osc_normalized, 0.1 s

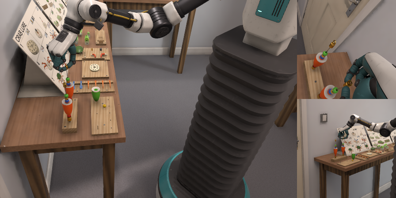R 570 -455 187, 0 1 -100, 99 17 0, 2, tips 17 33 106, 19 55 108, 6 44 64, -10 42 57, -22 42 52. Base. Camera 949 247 691, -61 -49 -62, -69 72 10

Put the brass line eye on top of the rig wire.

[-0.002, 0.002, -0.009, 0.000, 0.000, 0.000, 1.00, 0.000, 0.000, 0.000, 0.000, 0.000, 0.000, 0.000, 0.000, 0.000, 0.000, 0.000, 0.000, 0.000, 0.000, 0.000, 0.000, 0.000, 0.000]
